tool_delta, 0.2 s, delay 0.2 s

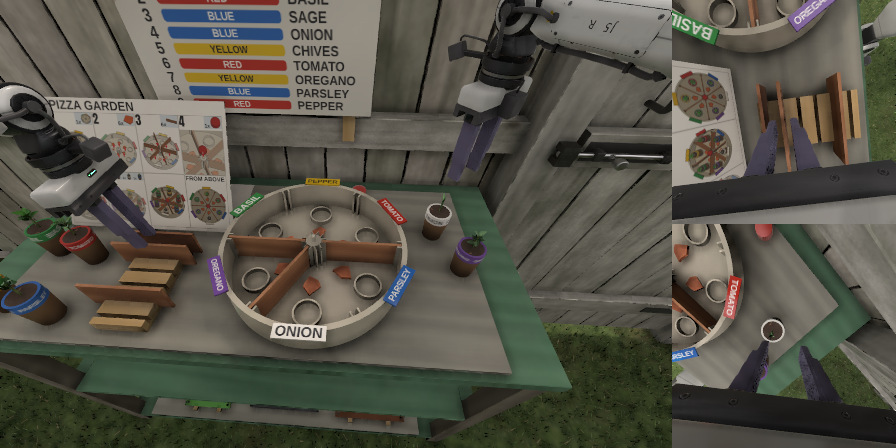R 261 323 468, 0 100 0, 82 0 57, 49. L -387 412 363, 18 98 0, -5 1 -100, 22. Base. Head -5 46. Camera 523, 0 72 69, 100 0 0

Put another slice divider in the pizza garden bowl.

R500500500 L493498534499500501500
